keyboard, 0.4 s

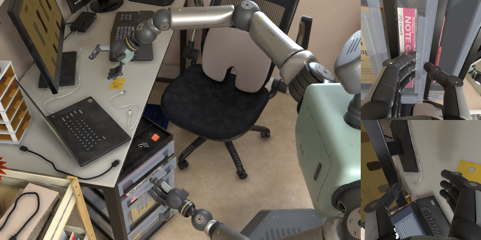R -293 867 1178, -76 64 4, 64 77 -4, 80, tips 0 -49 145, 23 48 146, 0 48 146, -23 48 146. L -97 1180 853, -77 -4 64, 3 -100 -3, 8, tips 0 15 143, 23 -10 147, 0 -10 146, -23 -9 146. Camera 1614, 0 70 71, 100 0 0

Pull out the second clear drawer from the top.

R> s1 L> d45 f1 s40 x8 index 0 -2 0 middle 0 -1 0 ring 0 -1 1
